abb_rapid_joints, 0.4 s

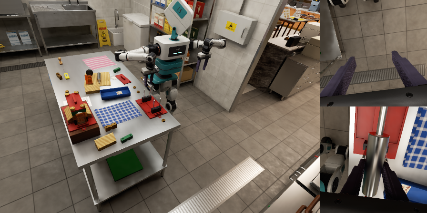R joints 87 88 -71 120 -76 109 36, 302 -400 197, -13 3 -99, -1 -100 -3, 37. L joints 107 36 -81 112 111 -102 79, 373 124 266, -1 0 -100, -1 100 0, 80. Torso joints 398. Base. Camera 1386 -1069 1005, -62 47 -63, 54 84 10
T_ROB_R: MoveAbsJ [87.5,87.6,-71.0,120.2,-75.9,109.5,35.6], vmax, fine, tool0;
T_ROB_R: g_MoveTo 37.0;
T_ROB_L: MoveAbsJ [107.4,36.2,-80.9,111.8,111.0,-102.2,79.5], vmax, fine, tool0;
T_ROB_L: g_MoveTo 80.3;
Set_torso [398.4];
Set_base [0.0,0.0,0.0];

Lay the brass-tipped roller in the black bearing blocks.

T_ROB_R: MoveAbsJ [87.9,87.5,-70.6,120.2,-75.4,110.2,35.9], vmax, fine, tool0;
T_ROB_R: g_MoveTo 26.8;
T_ROB_L: MoveAbsJ [107.5,36.4,-80.9,112.2,111.0,-102.1,79.6], vmax, fine, tool0;
Set_base [64.5,0.1,0.1];
